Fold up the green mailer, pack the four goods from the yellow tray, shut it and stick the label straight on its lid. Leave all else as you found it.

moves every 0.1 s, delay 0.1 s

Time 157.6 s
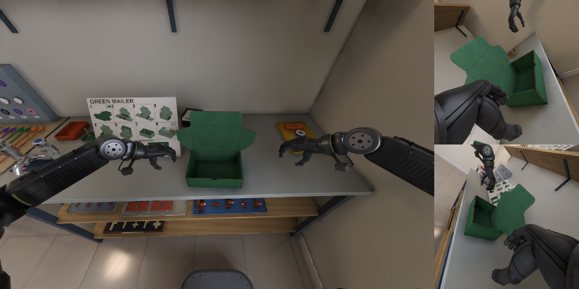C544 R568601336486598510421482559048t513509604i517570606m504570605r490571602l477569593e629560254 L451613341514599510417517447048t513491604i518430605m503430605r489429602l477428592e382573266 E500545

R500497499e500496501 L500497499
R499490499e500490501 L500490499e501495500
R499481499e500482501 L500481499e501487500
R500473499e500477501 L500474498e501480500
R500469498e500474501 L500469498e500474501
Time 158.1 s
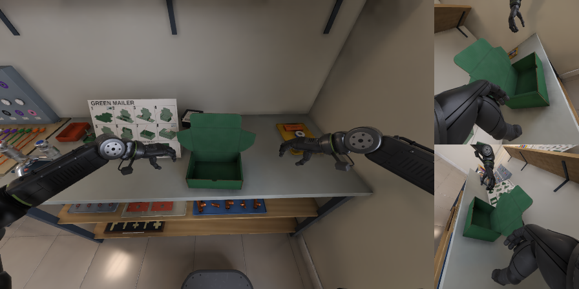C544 R568600336486598510421482559048t513509604i517570606m504570605r490571602l477569593e629559254 L451612341514599510417517447048t513491604i518430605m503430605r489429602l477428592e382574265 E500545

R500472499e500476501 L500472499e500475501
R500475499e500478501 L500475499e501477501
R500482499e499478501 L500481499e501478500
R500489499 L500489499
hold
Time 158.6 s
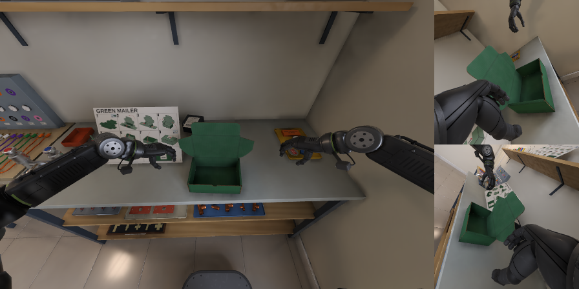C544 R568601336486598510421482559048t513509604i517570606m504570605r490571602l477569593e629560254 L451613341514599510417517447048t513491604i518430605m503430605r489429602l477428592e382574265 E500545

hold
hold
R499499499
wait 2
B501496505
B503487517
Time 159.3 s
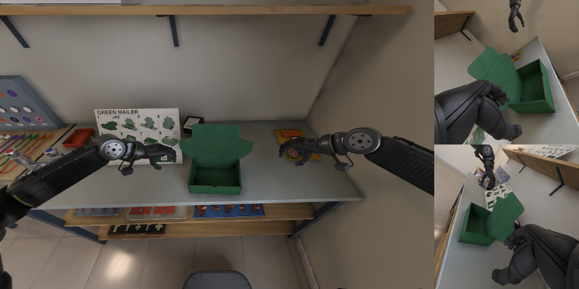C544 R568601336486598510421483559048t513509604i517570606m504570605r490571602l477569593e629560255 L452613341514599510417517447048t513491604i518430605m503430605r489429602l477428592e382574265 E500545

B505475533
B508464547
B511455558
B513448566
B514445571
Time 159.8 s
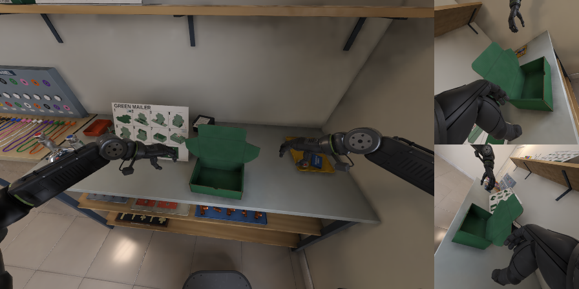C544 R568601337486598510421482559048t513509604i517570606m504570605r490571602l477569593e629560255 L452613341514599510417517447048t513491604i518430605m503430605r489429602l477428592e382575266 E500545

B515444573
B514447570
B512451564
B510459554
B508468542
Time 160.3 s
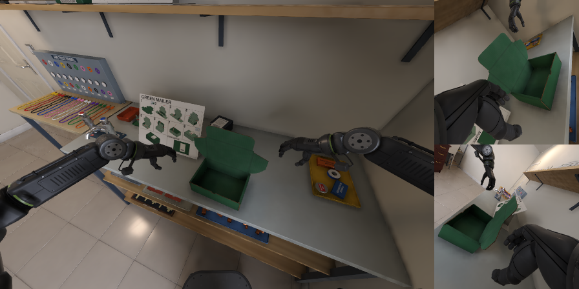C544 R568601336486598510421482559048t513509604i517570606m504570605r490571602l477569593e628560254 L451613341514599510417517447048t513491604i518430605m503430605r489429602l477428592e381574265 E500545

B505479528
B502490513
hold
hold
hold
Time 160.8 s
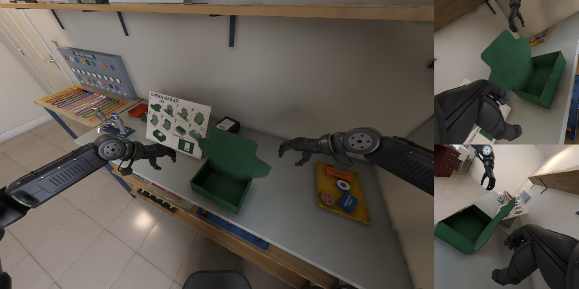C544 R568601336486598510421483559048t513509604i517570606m504570605r490571602l477569593e629560254 L451613340514599510417517447048t513491604i518430605m503430605r489429602l477428592e382574265 E500545

hold
hold
Rt500499501
Rt500496501i501505501m500502500r500495499
Rt500489501i501512501m500509501r500480492l502488499
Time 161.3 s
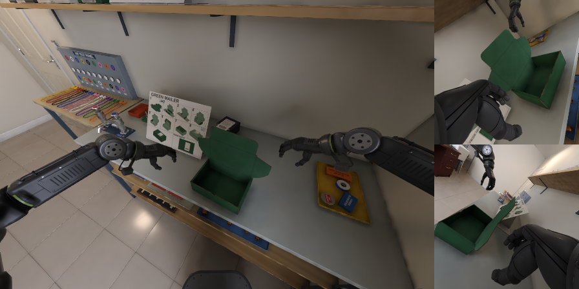C544 R568601336486598510421482559051t512508605i518571606m504570605r490569602l477569593e628560254 L451613341514599510417517447048t513491604i518430605m503430605r489429602l477428592e382574265 E500545

Rt500484499i502514499m501515500r501465472l504469486
Rt500485498i502512498m502516500r502470459l505464467
Ri501507498m502511499r502484466l503479460
Rm501506499r501497483l501495472
Rl500500489
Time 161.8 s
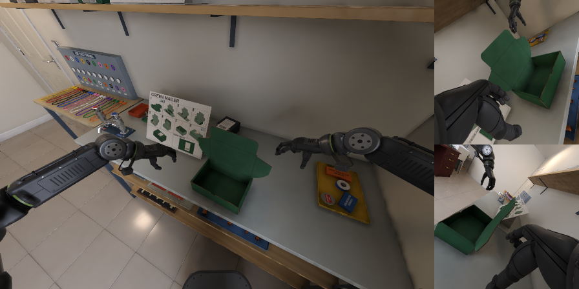C544 R568601336486598510421482559081t512490603i520588605m506589605r492533560l482532554e629560254 L451613341514599510417517447048t513491604i518430605m503430605r489429602l477428592e382574265 E500545

Rr500501496l500501496
R510501501500505500500t500506501i500495501m500495500
R530505507499514500500t500504501
R551508512498523499500t500505501i500495501m500494500r500500499l500500499
R562510515497529499500t500508502i500497501r500500499
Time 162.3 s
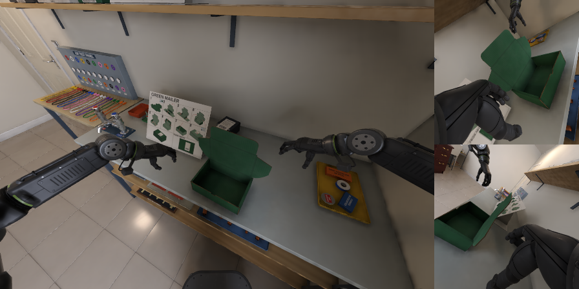C544 R576602339487599511429483569077t512494604i520584606m505585605r492534556l482533550e630558251 L451613341514599510417517447048t513491604i518430605m503430605r489429602l477428592e382574265 E500545

R566510515497531499500t500501500i500499500
R567511516498531499500
R566511516498531499500
R566511516498531499500
R566510516498532499500
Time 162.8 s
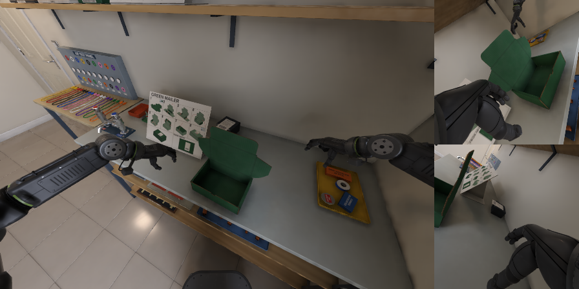C544 R605607346493599511467487593075t513495604i520583606m505583605r492534555l482533550e630556248 L451613341514599510417517447048t513491604i518430605m503430605r489429602l477428592e382574265 E500545

R567510517498532498500
R566510517497531498500
R566510517497531498500
R565511517497531499500
R564512516498532498500
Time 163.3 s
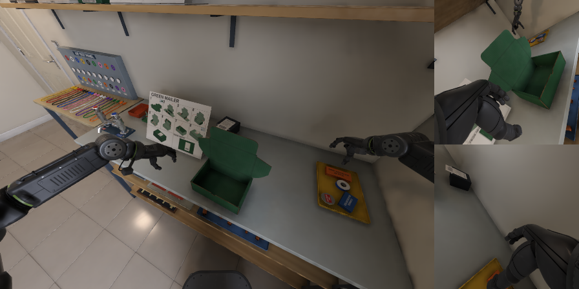C544 R633612353498600508512492599075t513495604i520583606m505583605r492534555l482533550e629560253 L451613341514599510417517447048t513491604i518430605m503430605r489429602l477428592e382574265 E500545

R559515515498530498500
R550520512498527498500e489514530
R537527510499520498500e488515528
R524534506
R513540504500505499500
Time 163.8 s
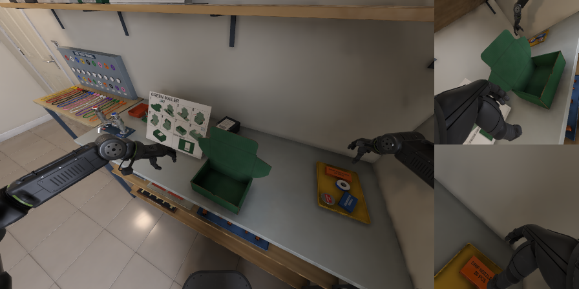C544 R654622359502600505545495589075t513495604i520583606m505583605r492534555l482533550e625566263 L451613341514599510417517447048t513491604i518430605m503430605r489429602l477428592e382574265 E500545

R506545501
R502548500
R500549499
R499543499
R498526499
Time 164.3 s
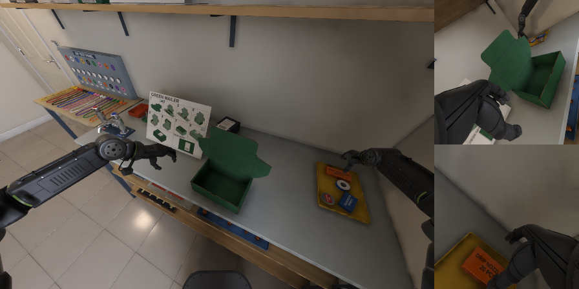C544 R656642359502600505546495589075t513495604i520583606m505583605r492534555l482533550e619576270 L451613341514599510417517447048t513491604i518430605m503430605r489429602l477428592e382574265 E500545

R498511499
hold
hold
hold
hold
hold
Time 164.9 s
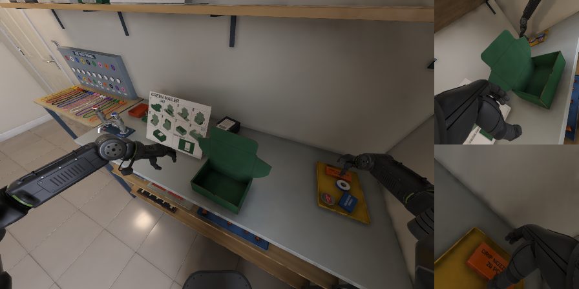C544 R655645359502600505546495589075t513495604i520583606m505583605r492534555l482533550e618577271 L451613341514599510417517447048t513491604i518430605m503430605r489429602l477428592e382574265 E500545

R499498499
R498497499
hold
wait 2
R499507499t500503500i500499500m500497500
R498514499t500505500i500496500m500495500
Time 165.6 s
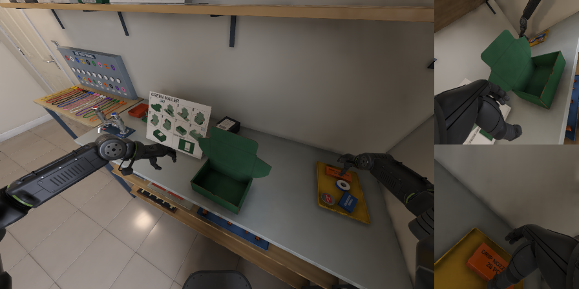C544 R655645359502600505546494589075t513495604i520583606m505583605r492534555l482533550e618578271 L451613341514599510417517447048t513491604i518430605m503430605r489429602l477428592e382574265 E500545

R498520499t500505500m500495500
R498521499t500505500i500496500m500495500
R498522499t500505500i500496500m500495500
R498520499t500505500i500496500m500495500
R499514499t500505500i500496500m500495500
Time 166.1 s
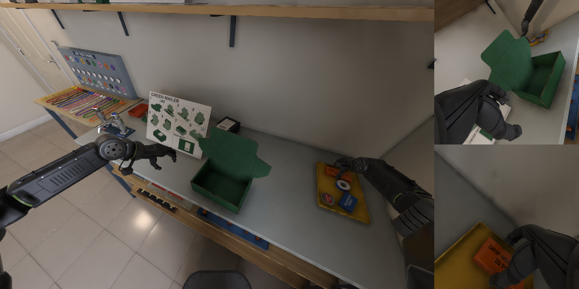C544 R655654359502600505546495589060t513503604i520576606m505575605r492534555l482533550e613583275 L451613341514599510417517447048t513491604i518430605m503430605r489429602l477428592e382574265 E500545

Rt500505500i500496500m500495500
Rt500505500i500496500m500495500
Rt500505500i500496500m500495500
Rt500505500i500496500m500495500
Rt500499500i500496500m500501500
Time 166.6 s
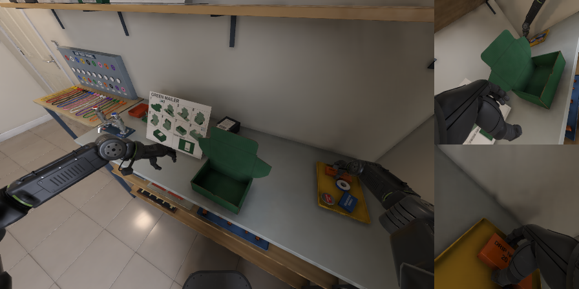C544 R655657359502600505546495589049t513508604i520570606m505569605r492534555l482533550e611584276 L451613341514599510417517447048t513491604i518430605m503430605r489429602l477428592e382574265 E500545

Ri500496500m500501500
Ri500499500
R499499498t500506500i500499500m500497500
Rt501511499i500497499m500494499r500500498l500500498
Rt501515499i500495499m500493499l501500498
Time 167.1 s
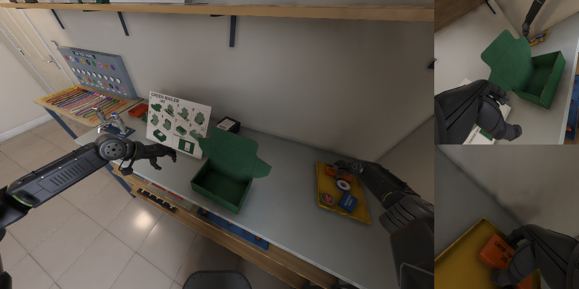C544 R655657359502600505546495589048t513508604i520568606m505568605r492534555l482533550e612584276 L451613341514599510417517447048t513491604i518430605m503430605r489429602l477428592e382574265 E500545

Rt501513499r500500497
Rt501513499i500493500m500493499l501500498
Rr500500498
Rr500500498l500500498
hold
Ri499494499r500500498l500500498
hold
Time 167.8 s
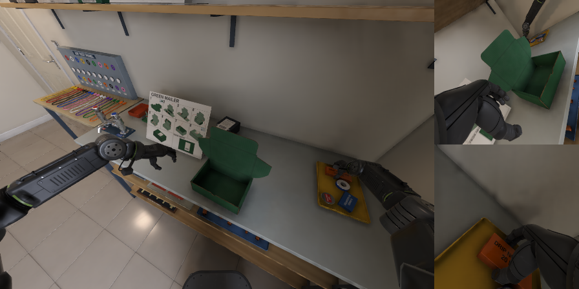C544 R655657359502600505546495589045t513509604i520567605m506567605r492534550l482533545e612584276 L451613341514599510417517447048t513491604i518430605m503430605r489429602l477428592e382574265 E500545

Rr500500498l500501498
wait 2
R499488499r499501499l500501499
R499477499
R499462499
R499453498
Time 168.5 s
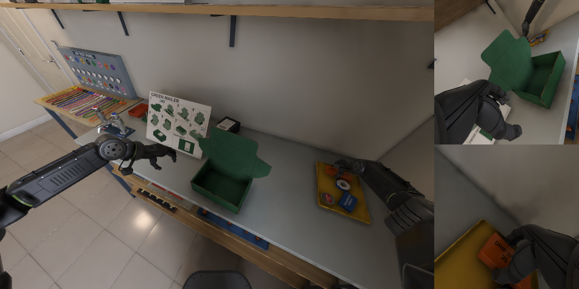C544 R655652359502600505546495589045t513509605i520567605m506567605r491535548l482535543e615580272 L451613340514599510417517447048t513491604i518430605m503430605r489429602l477428592e382574265 E500545

R495450496r500501499
R488453493500499500500
R475463487500494500500e520474473
R462475481500487500500
R449486474500483501500
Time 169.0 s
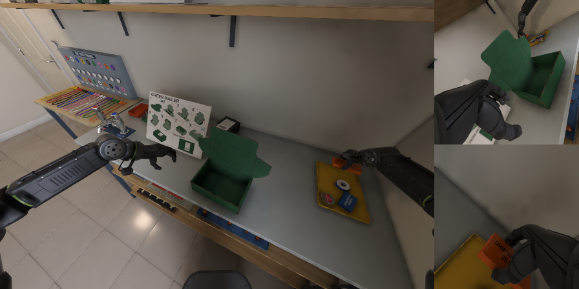C544 R650634357503600505543494590045t513509605i520567605m506567605r491535547l482535543e625569261 L451613340514599510417517447048t513491604i518430605m503430605r489429602l477428592e382574265 E500545

R440494469500481501500
R435498467500480501500
R434500467499479501500
R433500467499479501500
R434500467499480501500
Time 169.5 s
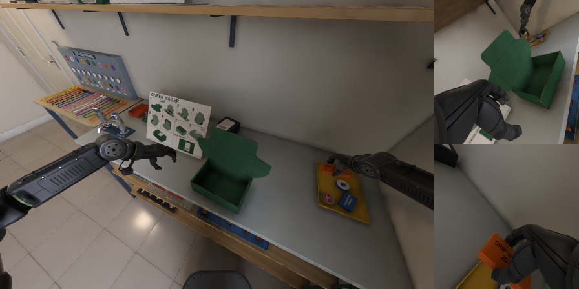C544 R625632345502600506516494598045t513509605i520567605m506567605r491535547l482535543e630561249 L451613341514599510417517447048t513491604i518430605m503430605r489429602l477428592e382574265 E500545

R434500467499480501500
R434501467499480501500
R434500468500479501500
R434500467500479501500
R434500467500479501500
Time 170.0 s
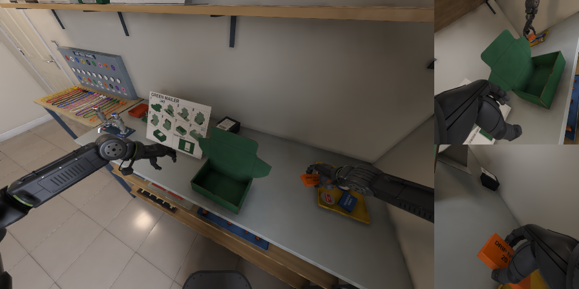C544 R597632332500600506487494599045t513509605i520567605m506567605r491535547l482535543e631557245 L451613341514599510417517447048t513491604i518430605m503430605r489429602l477428592e382574265 E500545

R434500467499480501500
R434500468499480501500
R434500468499480501500
R435500472500480501500
R435500478500480501500
